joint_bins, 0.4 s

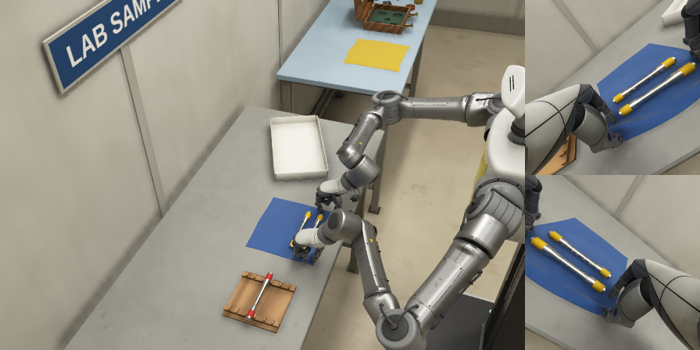R joints 74 23 -69 100 -141 92 -94, 566 78 17, 1 0 -100, 100 1 1, 11, tips 15 31 134, 17 69 136, 7 47 80, -11 43 71. L joints 26 62 -41 132 30 -79 64, 564 290 17, 2 0 -100, -100 0 -2, 11, tips 15 -30 135, 17 -69 136, 7 -47 80, -11 -43 71. Torso joints 691. Base. Camera 211 1315 1305, 33 -68 -66, -92 -39 -5

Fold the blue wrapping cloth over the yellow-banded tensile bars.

128 128 128 128 128 128 128 2 129 132 128 129 123 128 128 128 128 128 128 128 128 128 128 128 128 128 128 0 129 123 128 128 133 128 128 128 128 128 128 128 128 128 128 128
